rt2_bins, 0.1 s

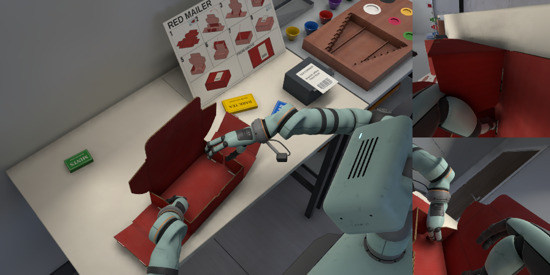R 497 -46 141, 33 41 -85, 47 71 52, 45, tips 12 10 104, 18 68 105, 4 69 105. L 537 116 17, 69 8 -72, -5 100 7, 0, tips 16 -29 105, 17 -39 104, 3 -38 103. Base. Camera 34 432 1116, 44 -41 -80, -69 -72 -1

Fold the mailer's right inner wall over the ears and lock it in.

0 129 126 129 128 128 128 110 128 128 128 128 128 128 128 128 128 128 128 128 128 128 128 255 128 128 128 128 128 128 128 128 128 128 128 128
